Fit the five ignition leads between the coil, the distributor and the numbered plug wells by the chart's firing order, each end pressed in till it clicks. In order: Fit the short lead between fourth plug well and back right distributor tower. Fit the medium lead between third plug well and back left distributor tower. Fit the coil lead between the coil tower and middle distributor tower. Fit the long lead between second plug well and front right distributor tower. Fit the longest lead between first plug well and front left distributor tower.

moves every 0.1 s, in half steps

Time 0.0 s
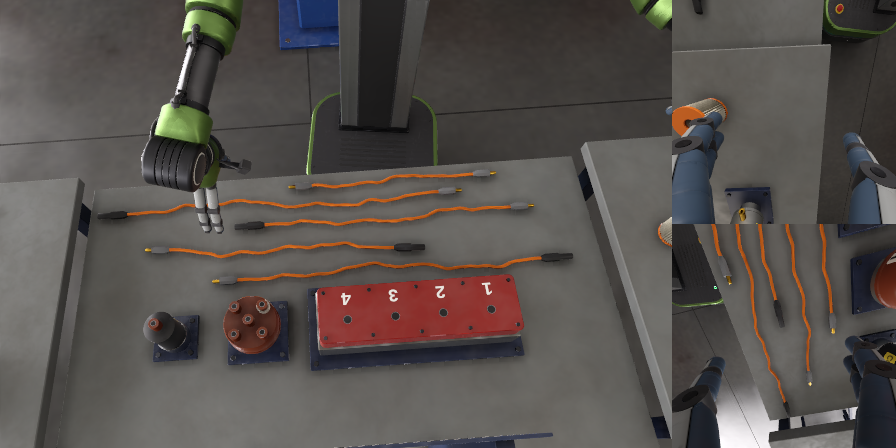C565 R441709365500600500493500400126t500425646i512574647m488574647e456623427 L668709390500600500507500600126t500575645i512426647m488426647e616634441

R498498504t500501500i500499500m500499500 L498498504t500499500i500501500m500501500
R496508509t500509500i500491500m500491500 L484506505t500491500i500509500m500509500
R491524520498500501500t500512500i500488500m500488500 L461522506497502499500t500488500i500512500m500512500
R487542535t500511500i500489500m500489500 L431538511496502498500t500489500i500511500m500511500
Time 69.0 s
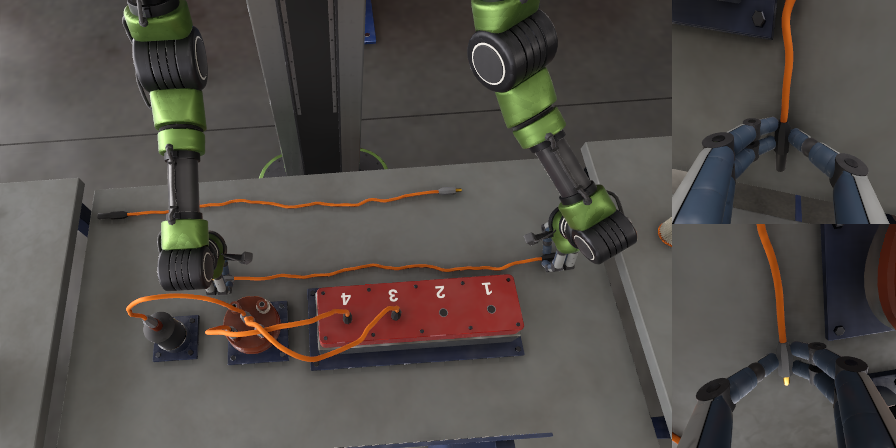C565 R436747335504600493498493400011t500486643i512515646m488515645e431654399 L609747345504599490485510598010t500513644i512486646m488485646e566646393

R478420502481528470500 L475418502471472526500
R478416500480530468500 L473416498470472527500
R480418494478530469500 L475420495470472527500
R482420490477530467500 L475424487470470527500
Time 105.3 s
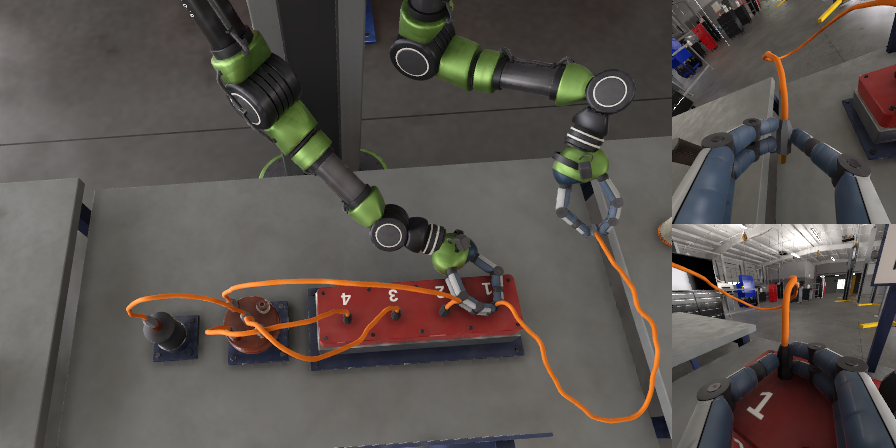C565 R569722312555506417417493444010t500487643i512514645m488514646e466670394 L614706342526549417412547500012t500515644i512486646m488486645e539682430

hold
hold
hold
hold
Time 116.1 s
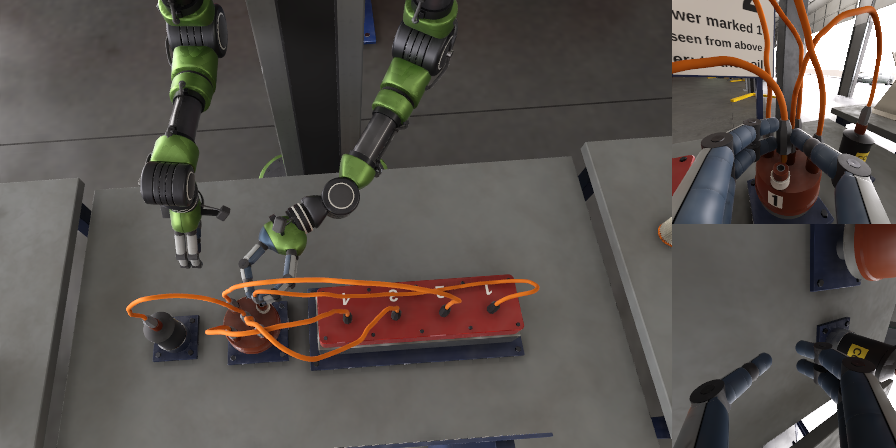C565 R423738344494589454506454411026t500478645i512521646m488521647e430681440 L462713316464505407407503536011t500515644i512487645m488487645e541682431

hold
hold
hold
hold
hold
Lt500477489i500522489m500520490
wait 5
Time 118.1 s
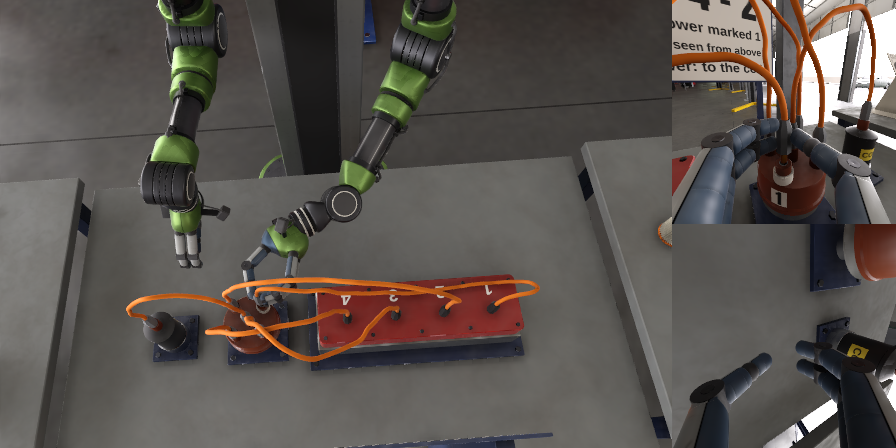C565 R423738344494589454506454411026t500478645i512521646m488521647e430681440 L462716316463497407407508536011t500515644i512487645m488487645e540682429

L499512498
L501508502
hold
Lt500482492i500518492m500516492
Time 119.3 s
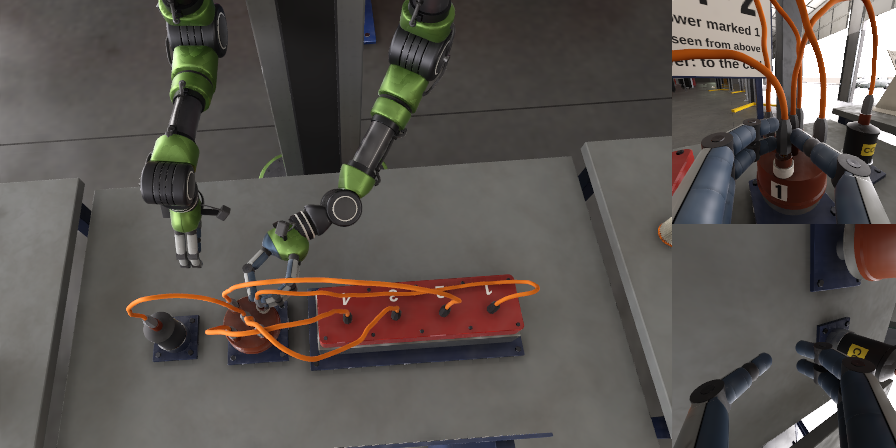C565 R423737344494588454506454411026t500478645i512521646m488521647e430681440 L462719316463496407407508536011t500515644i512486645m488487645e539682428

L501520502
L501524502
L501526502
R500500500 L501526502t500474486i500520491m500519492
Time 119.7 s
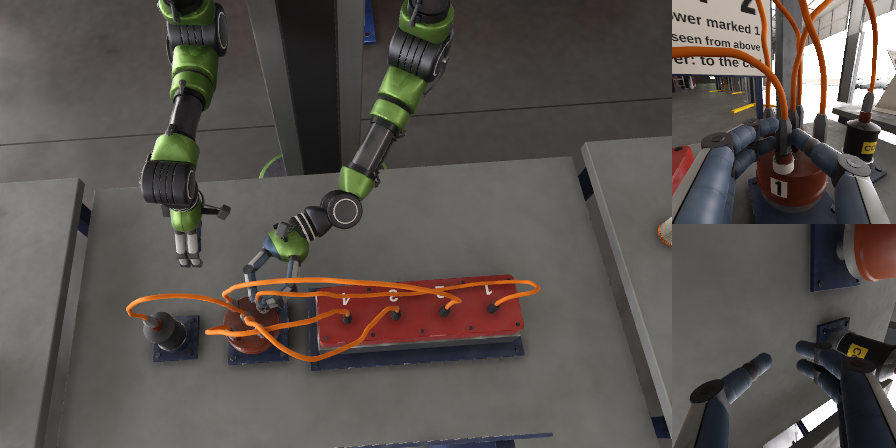C565 R423737344494588454506454411026t500478645i512521646m488521647e430680440 L462721316463496407407508536011t500514644i512486645m488487645e538682427

L501518502
L501508502
L501500502
L501496502
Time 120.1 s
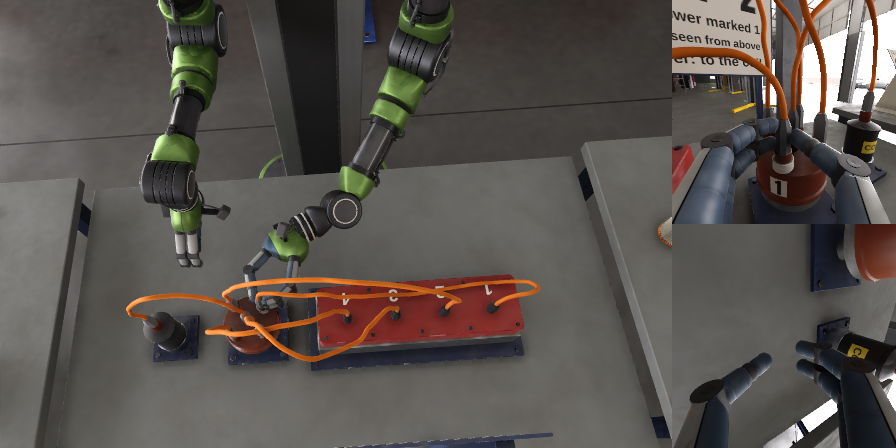C565 R423737344494588454506454411026t500478645i512521646m488521647e430681440 L462721316463496407407508536011t500514644i512486645m488486645e538682427

L501492502
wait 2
Lt500480489i500517493m500515493
Lt500480490m500515494
Lt500477488i500519492m500517492
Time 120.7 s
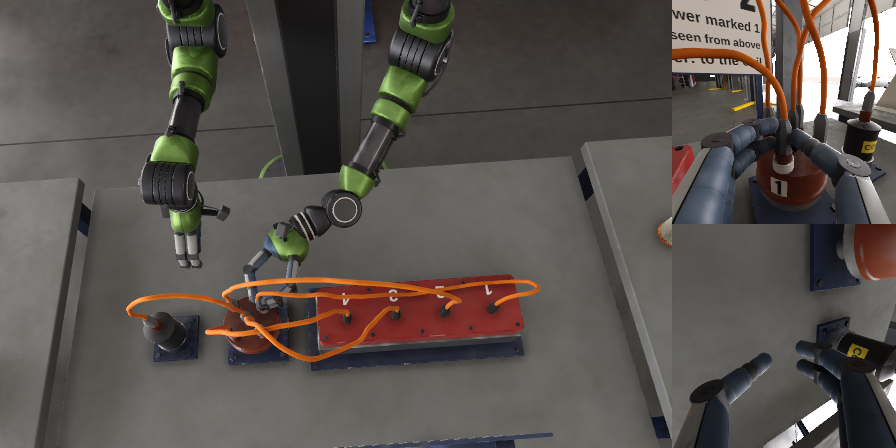C565 R423738344494589454506454411026t500478645i512521646m488521647e430681440 L462721316463497407407508536011t500514644i512486645m488486645e539682428

Lt500475486i500521491m500519491
L501498502500500500500
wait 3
Lt500484493i500513495m500512495
L501496502t500497499i500502499m500502499
L501494502t500501500i500499500m500499500
Lt500502500i500498500m500498500
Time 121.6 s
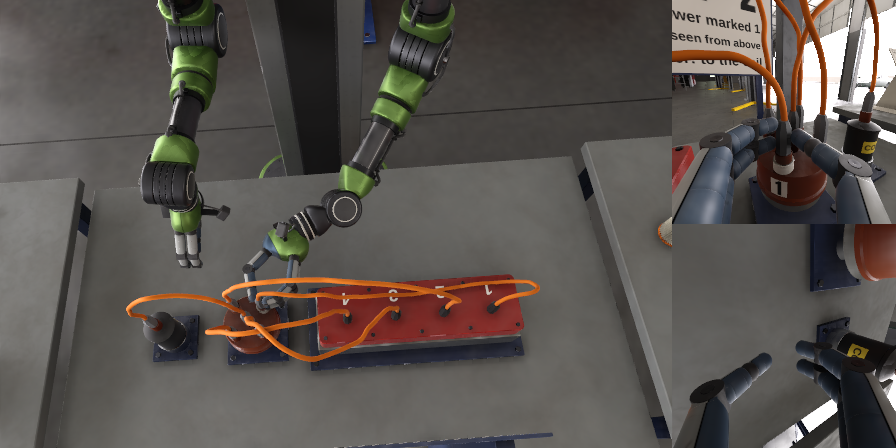C565 R423737344494589454506454411026t500478645i512521646m488521647e430681440 L462720316463497407407508536014t500516644i512485646m488485646e539682428

Lt500503500i500497500m500497500
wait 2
Lt500501500i500498500m500498500
Lt500502501i500498501m500498501
L500498504t500503501i500498501m500497501
Li500498501
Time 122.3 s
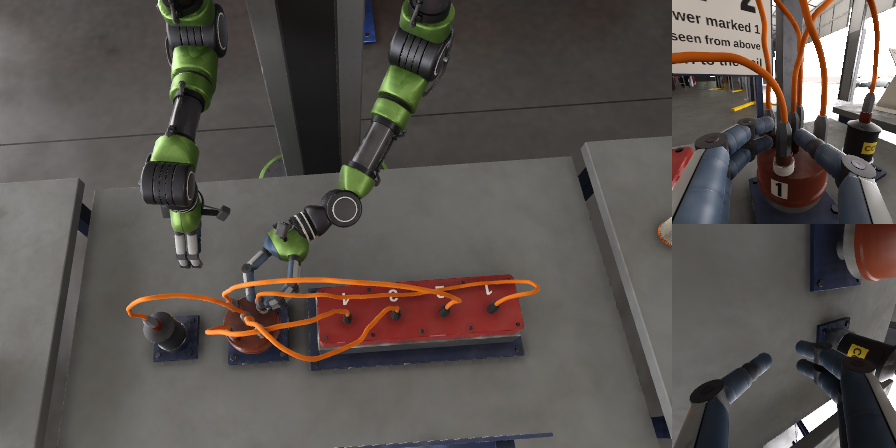C565 R423738344494589454506454411026t500478645i512521646m488521647e430681440 L462720316463497407407508536022t500520645i512481646m488481646e539682428

L500498504
L505500511i500499500
L514500534t500501500
L524498560
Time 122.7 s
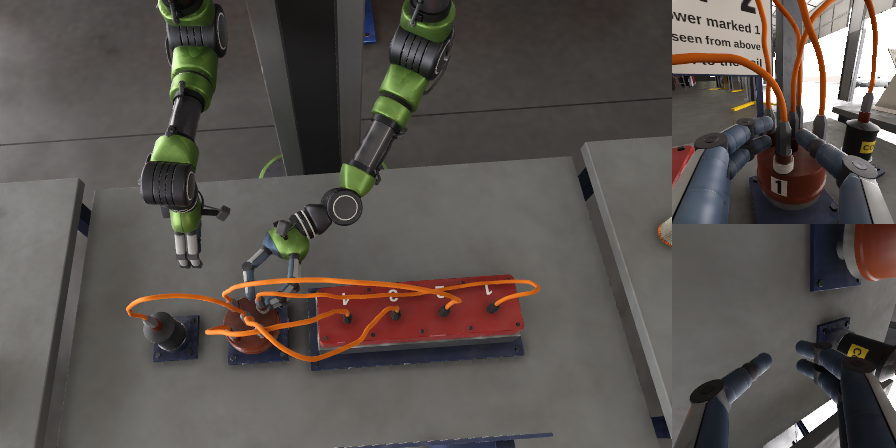C565 R423738344494589454506454411026t500478645i512521646m488521647e430681440 L463720317463497407407508536025t500521645i512479647m488480646e540682429

L533490586
L537482595
L535480589
L528482570
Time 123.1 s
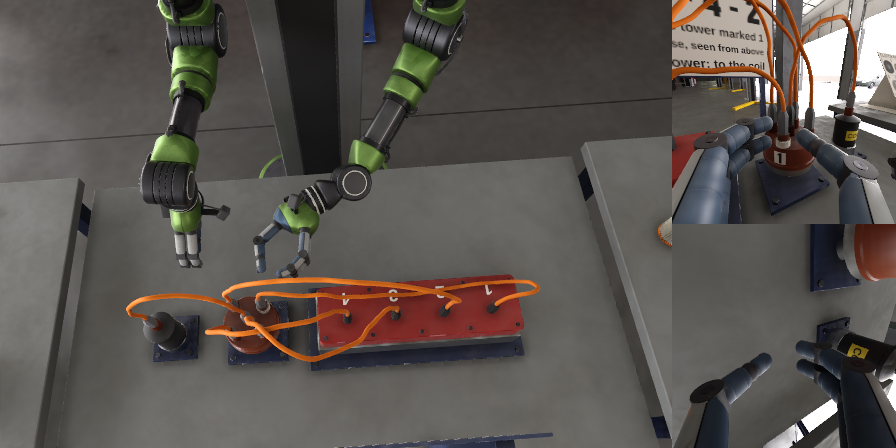C565 R423737344494589454506454411026t500478645i512521646m488521647e430681440 L467719329463498407407508536026t500522645i512479647m488479646e548681441

L517488541498500501500
hold
hold
hold
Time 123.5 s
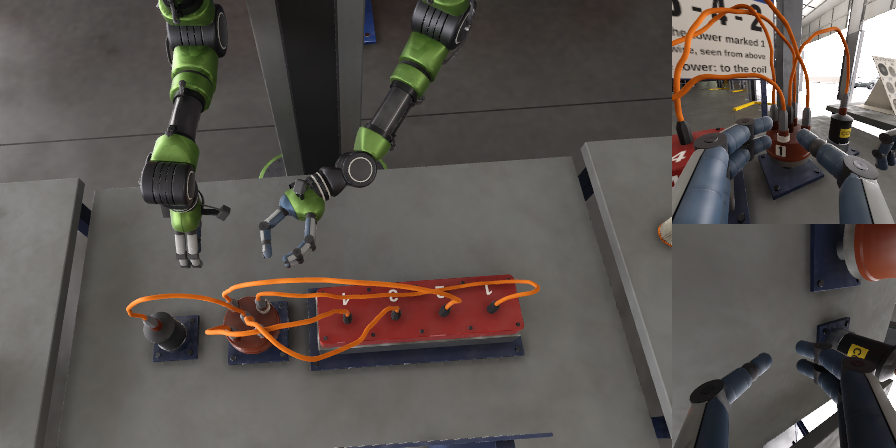C565 R423737344494589454506454411026t500478645i512521646m488521647e430681440 L470717336463497407407508536026t500522645i512479647m488479646e551680446

hold
hold
hold
hold
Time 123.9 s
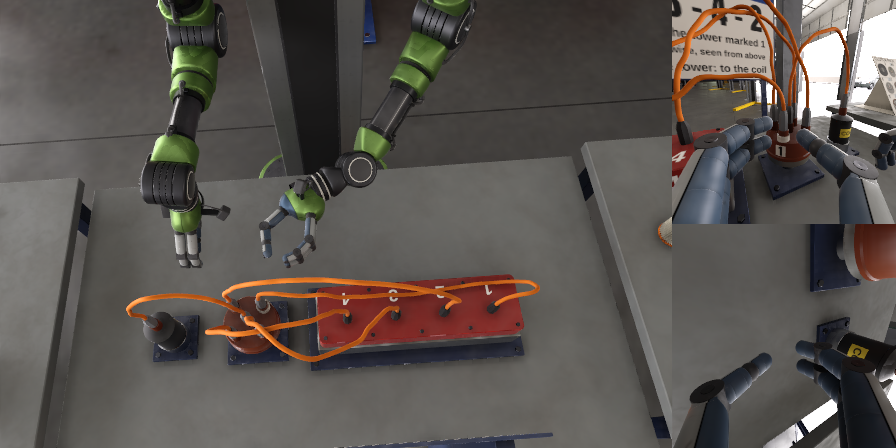C565 R423737344494589454506454411026t500478645i512521646m488521647e430681440 L470717336463497407407508536026t500522645i512479647m488479646e551680446

hold
hold
hold
hold
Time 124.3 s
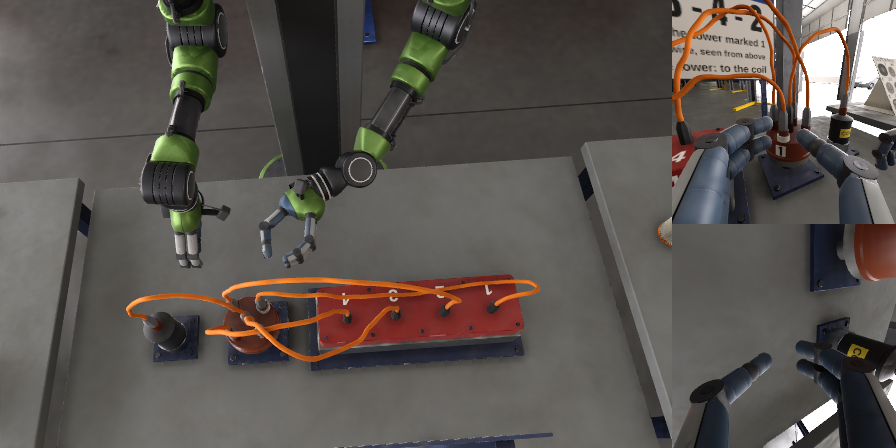C565 R423737344494589454506454411026t500478645i512521646m488521647e430681440 L470717336463497407407508536026t500522645i512479647m488479646e551680446

done
